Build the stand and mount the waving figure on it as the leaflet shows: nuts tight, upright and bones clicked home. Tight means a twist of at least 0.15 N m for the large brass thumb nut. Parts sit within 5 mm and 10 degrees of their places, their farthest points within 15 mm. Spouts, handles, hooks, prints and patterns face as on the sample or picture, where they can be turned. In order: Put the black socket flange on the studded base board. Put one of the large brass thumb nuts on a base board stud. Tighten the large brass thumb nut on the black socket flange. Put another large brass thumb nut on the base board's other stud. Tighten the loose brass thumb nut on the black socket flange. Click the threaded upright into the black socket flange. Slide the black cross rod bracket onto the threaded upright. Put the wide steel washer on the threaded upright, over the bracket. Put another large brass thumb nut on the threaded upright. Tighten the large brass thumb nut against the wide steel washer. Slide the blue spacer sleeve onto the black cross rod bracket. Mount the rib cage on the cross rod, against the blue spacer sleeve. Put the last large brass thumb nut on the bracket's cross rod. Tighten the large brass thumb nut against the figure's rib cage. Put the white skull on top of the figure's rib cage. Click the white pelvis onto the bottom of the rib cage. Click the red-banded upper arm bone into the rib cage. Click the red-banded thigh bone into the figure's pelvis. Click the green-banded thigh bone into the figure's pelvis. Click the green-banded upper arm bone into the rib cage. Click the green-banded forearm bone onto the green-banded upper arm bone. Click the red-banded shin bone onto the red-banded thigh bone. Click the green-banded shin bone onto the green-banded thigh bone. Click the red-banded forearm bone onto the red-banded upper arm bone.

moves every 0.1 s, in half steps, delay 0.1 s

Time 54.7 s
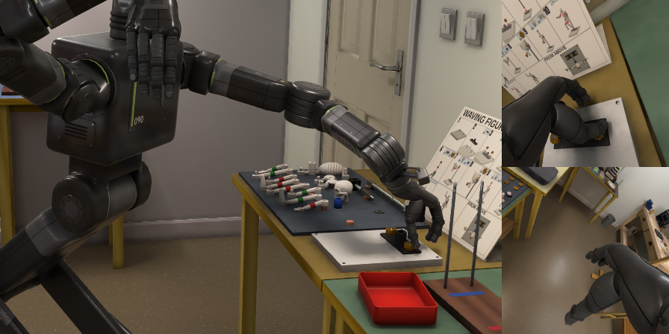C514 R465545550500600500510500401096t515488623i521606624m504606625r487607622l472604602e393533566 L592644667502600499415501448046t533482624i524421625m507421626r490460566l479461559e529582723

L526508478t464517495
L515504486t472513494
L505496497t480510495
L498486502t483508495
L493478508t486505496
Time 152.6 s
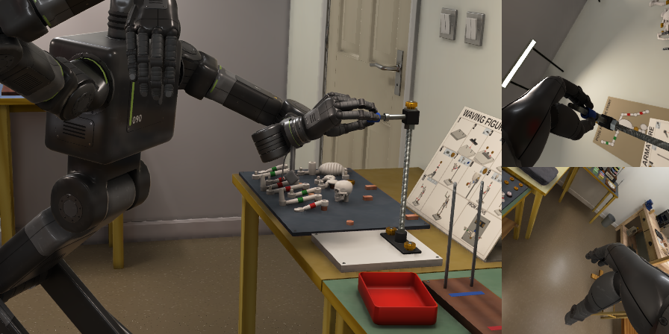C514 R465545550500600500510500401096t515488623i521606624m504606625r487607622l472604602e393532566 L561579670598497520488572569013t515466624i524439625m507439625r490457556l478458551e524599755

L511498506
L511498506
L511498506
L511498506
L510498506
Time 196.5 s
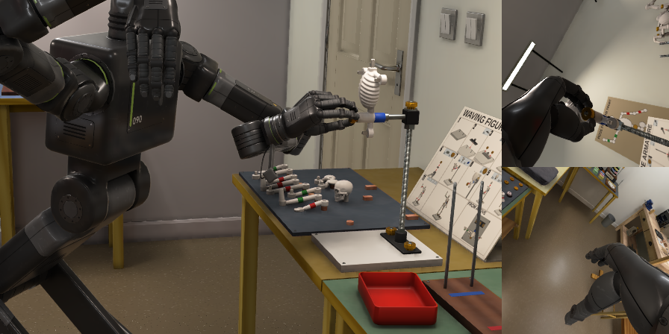C514 R465545550500600500510500401096t515488623i521606624m504606625r487607622l472604602e393533566 L550579667598500522484570569016t516468623i523437624m506438624r490460564l479461557e523604748

Lt502475490i498514496m500512496r500500497l501499498
Lr500500497l500500498
Lr500500497l500500498
hold
L498498502502500502500t502473489r500499497l500499498
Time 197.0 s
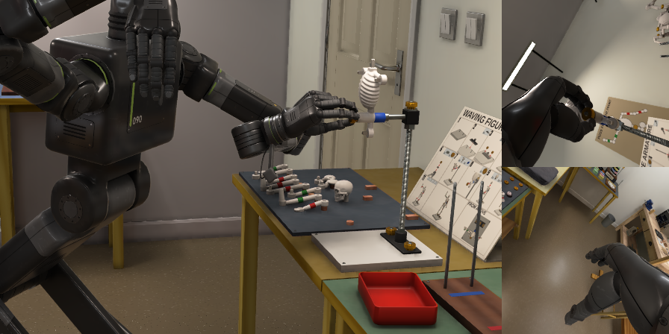C514 R465545550500600500510500401096t515488623i521606624m504606625r487607622l472604602e393533566 L550578667598500522485570569016t516469624i523438625m507438624r490460559l479460554e523604748

L498498502515500503500
L498498502528500506500
L498498502537500508500r499499499l500499499
L498498502539500510500t501472488i498514494m499512494
L498498502539502510500t501474490i499513495m499511495r500499499l500499499e514470507
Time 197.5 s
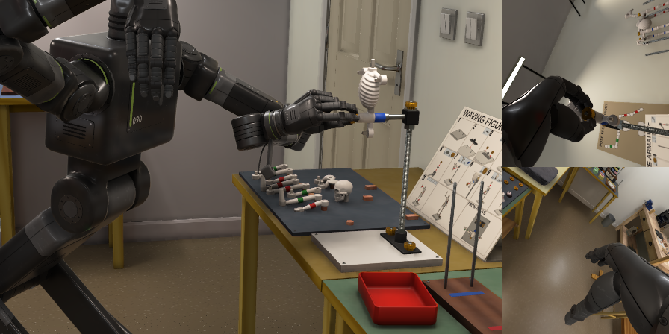C514 R465545550500600500510500401096t515488623i521606624m504606625r487607622l472604602e393533566 L550578667598500522481551584016t516469624i523438625m506438624r490459557l478459552e525600750

L498498502537502508500t500474489r500498499
L498498502537500508500t501470487i498515494m500513494
L498498502537500508500t501466484i497517493m500515493
L498498500528500508500t502463481i496519492m499516491
L498498502519500504500m499516492
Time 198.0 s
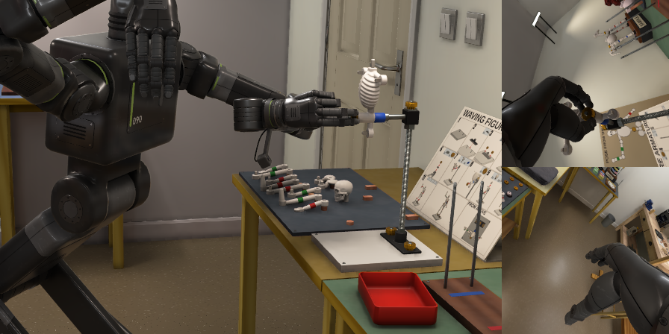C514 R465545550500600500510500401096t515488623i521606624m504606625r487607622l472604602e393533566 L550578667598500521479521596015t517468623i524438625m506438624r490457556l478458551e528594750

L498498502513500503500
L498496502511500504500t501464482
L498496500513500503500
L498498500513500503500
L498498502513500503500
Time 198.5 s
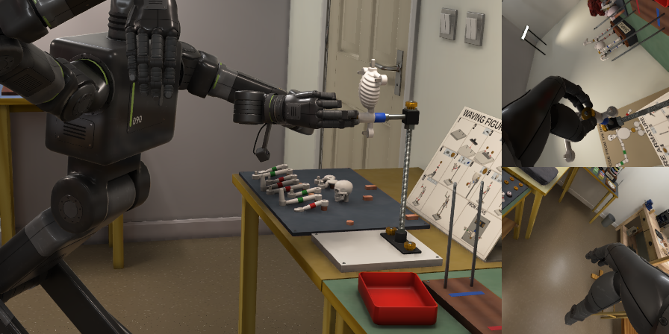C514 R465545550500600500510500401096t515488623i521606624m504606625r487607622l472604602e393533566 L550578667598500521479509597015t519468623i523438625m505439624r490457556l478458551e529591750

L498498502513500503500t498464482
L498498502513500503500
L498498502513500503500
L498498502513500503500t497464482e505484495
L498498502513500501500
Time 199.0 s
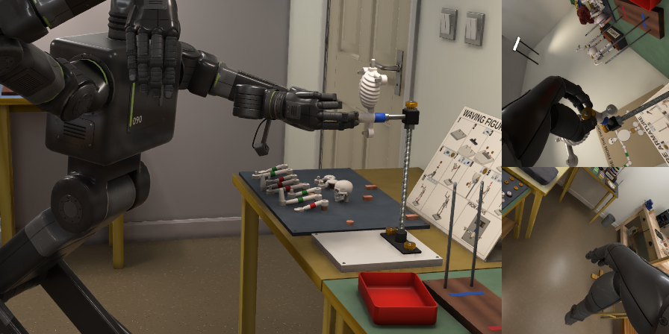C514 R465545550500600500510500401096t515488623i521606624m504606625r487607622l472604602e393533566 L550578667598500521479498598015t519468623i523437625m505439624r490457556l478458551e530589749

L498498502513500501500
L498498502513500503500t496464482m500515493
L498498502513500503500
L498498502513500503500
L498498502513500503500t495464482
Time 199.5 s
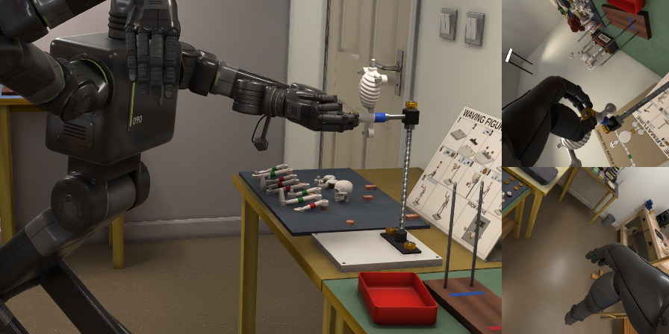C514 R465545550500600500510500401096t515488623i521606624m504606625r487607622l472604602e393533566 L550578667598500521479487597015t519468623i523438625m505438624r490457556l478458551e531586748

L498496502515500503500
L498496502524500505500
L498496502530500508500t493465482m500516492
L498496500528500506500
L498496500519500504500
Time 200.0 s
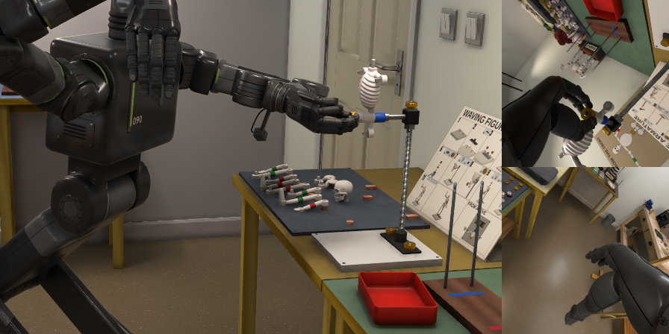C514 R465545550500600500510500401096t515488623i521606624m504606625r487607622l472604602e393533566 L550578667598500521480467592014t519468623i523438625m504438624r490457556l478458551e532582745

L498496502515500503500
L498498502513500503500
L498498500513498503500
L498498502496500499500t494465482
hold
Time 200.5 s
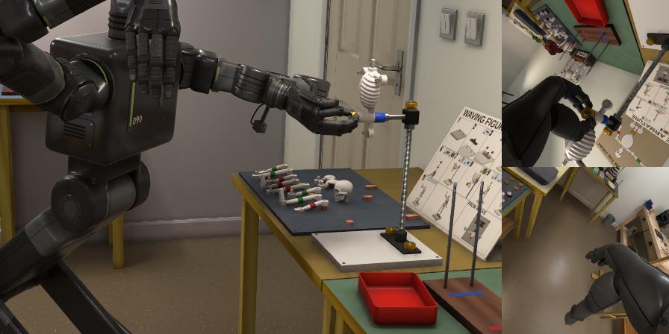C514 R465545550500600500510500401096t515488623i521606624m504606625r487607622l472604602e393533566 L550578667598500521480459589014t516467623i523437625m504439624r490457556l478458551e532580744

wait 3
Lt496478492i499512496m501510496
Lt499496499i500502499m500502499
Lt500501500i500499500m500499500
Li499498500m500498500
Lt500501499i499498500m500498500
Lt499501499i500498500m500497500
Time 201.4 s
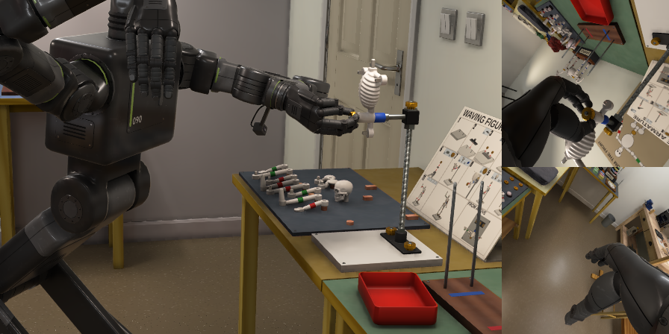C514 R465545550500600500510500401096t515488623i521606624m504606625r487607622l472604602e393533566 L550578667598499521480461590020t514471624i523435625m504436624r490457556l478458551e532581745

Lt500506500i500495500m500493500r500502502l500501502
Lt500507501m501494501r500501504l500501503
Lt501505501i501497500r500503504l501502506
Lm502499501r500501506l500501504
Lt501500500m501500500r500500504l500500503
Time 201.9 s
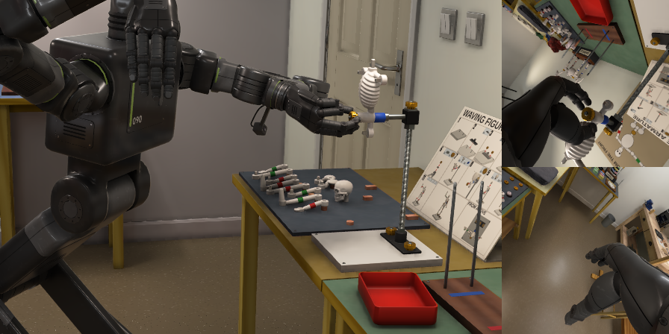C514 R465545550500600500510500401096t515488623i521606624m504606625r487607622l472604602e393533566 L550578667598499521480461590033t515477624i524430625m505430625r490460561l478460556e532581745

Lr500500504l500500502
hold
Lr500500502
Ll501500501
L494498501r500500501
L477498499
L469508499501500504500l500501501
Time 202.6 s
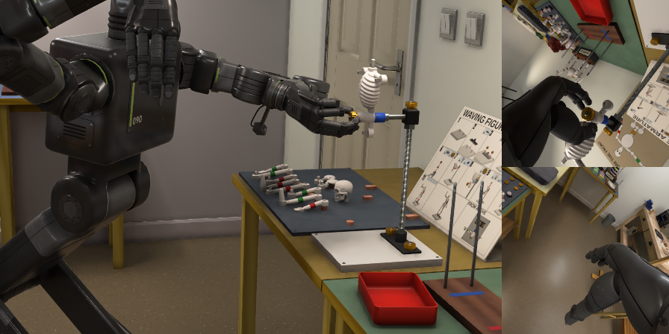C514 R465545550500600500510500401096t515488623i521606624m504606625r487607622l472604602e393533566 L549578667598500521480461590032t515477624i524430625m506430625r490460566l479460559e532581743

L479530505499500515500
L498556517496498528500t500505500i500494500m500494500
L516574533496492538500t500510500i500490500m500490500
L524578546495490542500
L527572558493488543500
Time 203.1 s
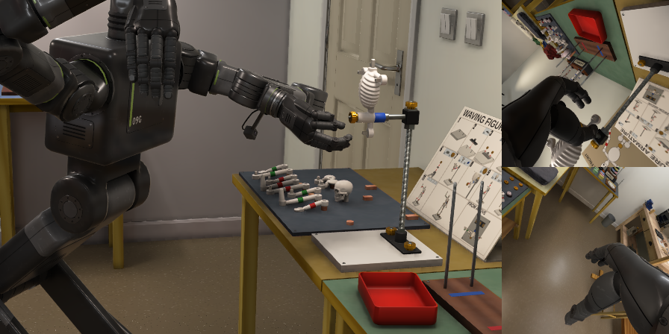C514 R465545550500600500510500401096t515488623i521606624m504606625r487607622l472604602e393533566 L547592671595520524486459590046t515484624i524422625m506422625r490460566l479461560e530589749

L528562570491486543500
L528550580489486543500e477506593
L528540590487486542500e472494604
L526532599484486540500
L523528604482486541500
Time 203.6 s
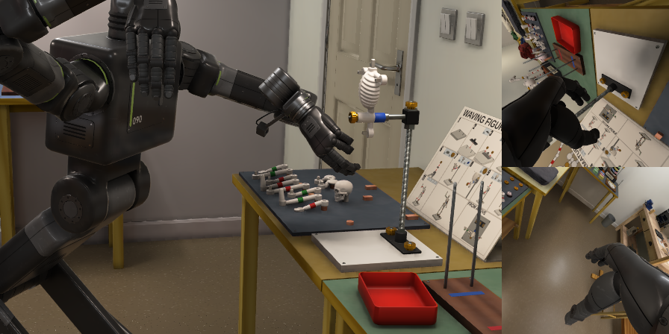C514 R465545550500600500510500401096t515488623i521606624m504606625r487607622l472604602e393533566 L554608691577556531490463592052t515487624i524420625m506420625r490460566l479461560e523590774

L519526606482486539500
L518526609482486539500
L516524609481488537500
L514524610479488535500
L510524610479486535500
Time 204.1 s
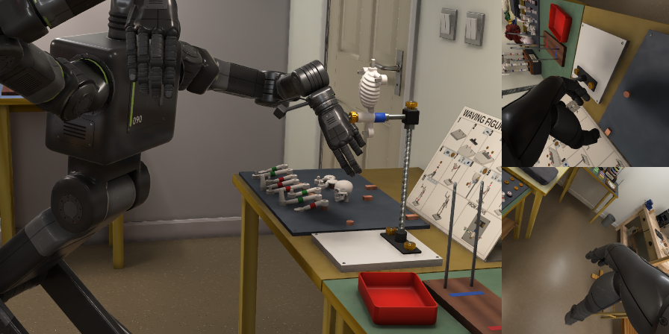C514 R465545550500600500510500401096t515488623i521606624m504606625r487607622l472604602e393533566 L558616718549583527490475596052t515487624i524420625m506420625r490460566l479461560e506581802

L508526611479486535500
L508526609479486533500
L507528605478486531500
L504524593480486529500
L503524579481488527500
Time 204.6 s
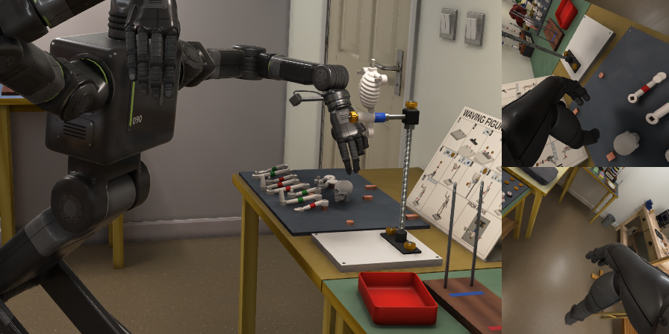C514 R465545550500600500510500401096t515488623i521606624m504606625r487607622l472604602e393533566 L559623746519597514483490598052t515487624i524420625m506420625r490460566l479461560e491566815

L502522565482488522500
L501522549487490517500
L500524527492494510500
L500522508
L498514500
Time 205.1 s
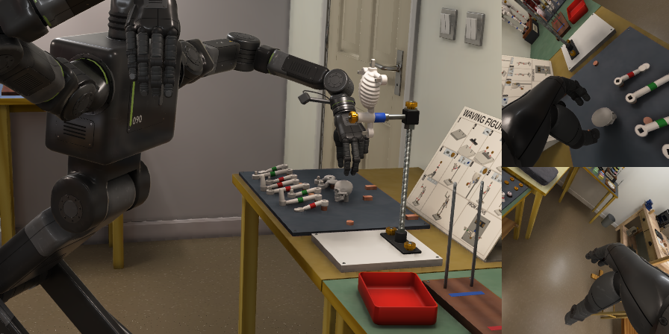C514 R465545550500600500510500401096t515488623i521606624m504606625r487607622l472604602e393533566 L560630758504600503476498597052t515487624i524420625m506420625r490460566l479461560e489563816

hold
hold
hold
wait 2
L501498496
hold
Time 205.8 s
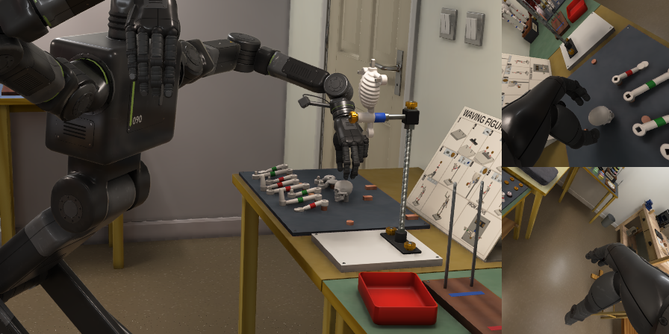C514 R465545550500600500510500401096t515488623i521606624m504606625r487607622l472604602e393533566 L559631758504600503476498597052t515487624i524420625m506420625r490460566l479461560e489563816

hold
hold
L500518498498500502500
L500536498t500499501
L500546498t500494500i499502500m500502499r500500499l500500499
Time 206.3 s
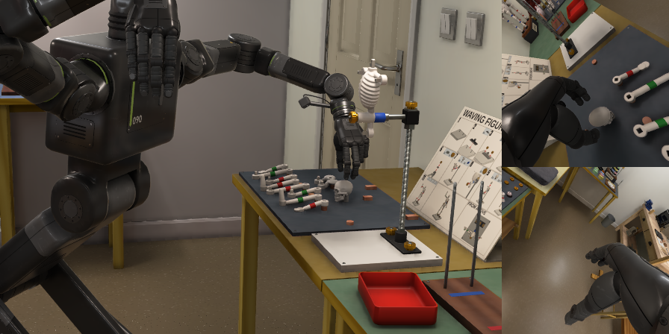C514 R465545550500600500510500401096t515488623i521606624m504606625r487607622l472604602e393533566 L559633758503600502476498597052t515487624i524420625m506420625r490460566l479461560e490565815

L500538498t500498500i500501500m500501500r499500500l501500500
L498524500t500496500i500502501m500502500r500500499
L498508500t500502500i500500501m500500501r500500501
hold
Lt500498500i500503500m500503500
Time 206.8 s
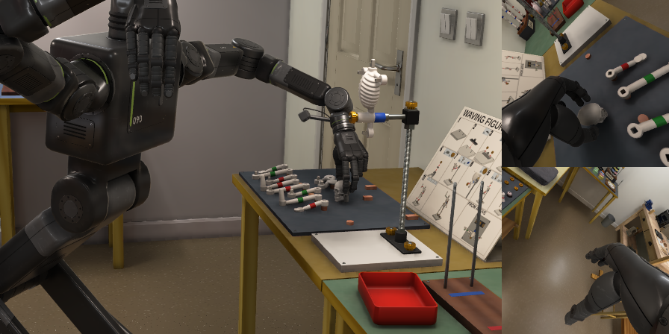C514 R465545550500600500510500401096t515488623i521606624m504606625r487607622l472604602e393533566 L559640758502600502476498597048t515484624i524421626m506421626r490460566l479461560e491567815

Lt500491500i500509499m500509499
Lt500488500i500513499m500513499
Lt500489500i500513500m500512500
Lt500499500i500501500m500501500
Lt501492498i499500499m500500499r500500498l500500499
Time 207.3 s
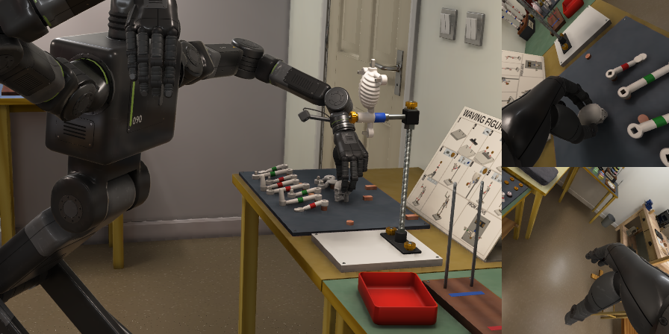C514 R465545550500600500510500401096t515488623i521606624m504606625r487607622l472604602e393533566 L559640758503600502476499597031t515478625i524432626m506432626r490460567l479461560e491567815

Lt502483495i499504498m500504497r500500497l500500497
Lt502479494i499509498m500508497r500500497
Lt501482495i499510498m500509497r500500497l501500497
Lt501480494i499512497m500511496r500500497l501499497
Lr500500497
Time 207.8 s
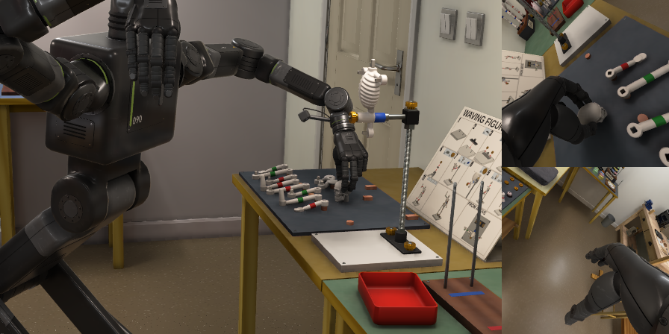C514 R465545550500600500510500401096t515488623i521606624m504606625r487607622l472604602e393533566 L559640758502600502476498597029t516475624i524431625m506431625r490460562l479461556e491567815

Lr500500497l500500498
Lr500500497l500500498
L500494498
L500480498
L501462496m499510497r500499498l500499499
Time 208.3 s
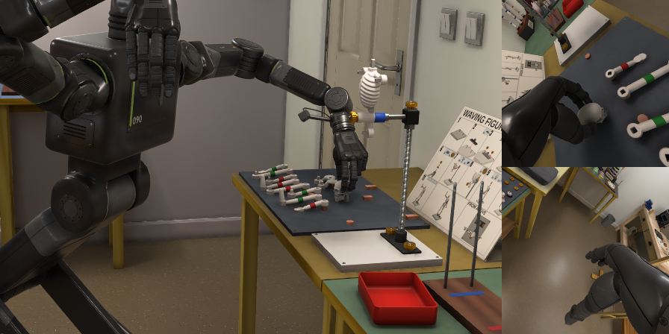C514 R465545550500600500510500401096t515488623i521606624m504606625r487607622l472604602e393533566 L559639758502600502476498597029t516475624i524431625m506431625r490460558l479460553e491567815

L503440485
L504422472498502502500
L505404458m500510497r499499499l500499499
L506396445499502504500
L505392438499502504500
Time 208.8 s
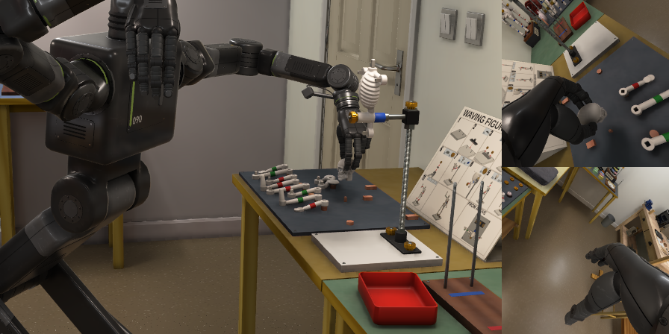C514 R465545550500600500510500401096t515488623i521606624m504606625r487607622l472604602e393533566 L560619749501600502477499597029t515475624i524431625m506431625r490459556l478459551e493567814

L504394434498502502500r500498499e547526469
L504396434498502502500
L503396432498502502500
L501396430
L501396430498502500500
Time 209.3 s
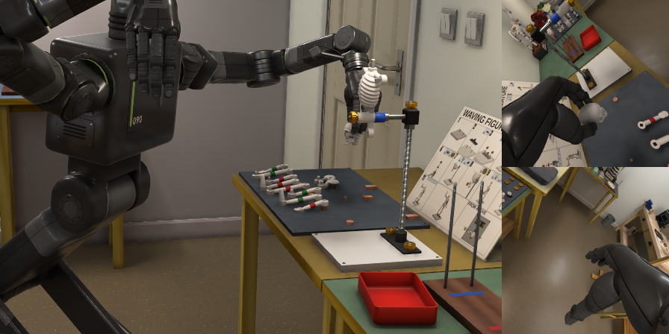C514 R465545550500600500510500401096t515488623i521606624m504606625r487607622l472604602e393533566 L561592732499600500479499598029t515475624i524431625m506431625r490457556l478459551e507574803

L501396430
L499394429498500502500
L497396429498500502500
L497396429
L496398427e546442420
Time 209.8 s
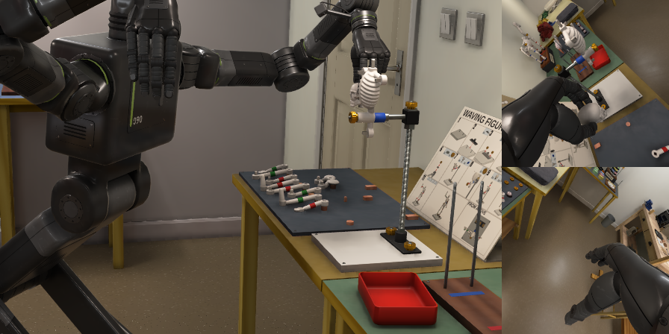C514 R465545550500600500510500401096t515488623i521606624m504606625r487607622l472604602e393533566 L561565713497600499479500598029t515475624i524431625m506431625r490457556l478459551e524568782

L494400426
L493402424
L493404420
L493414411
L494426405
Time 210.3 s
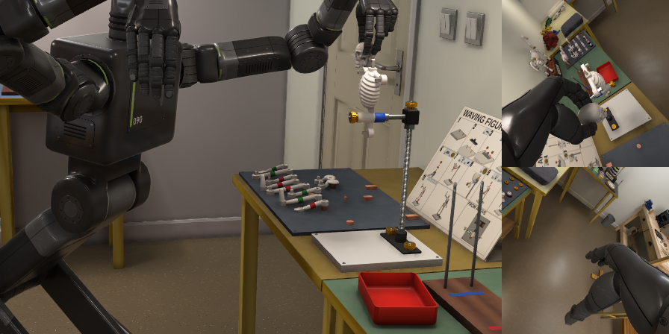C514 R465545550500600500510500401096t515488623i521606624m504606625r487607622l472604602e393533566 L560541692497600499479500598029t515475624i524431625m506431625r490457556l478459551e531550759

L494442407502498498500
L495458413
L495472423502498500500
L497486439
L498502464
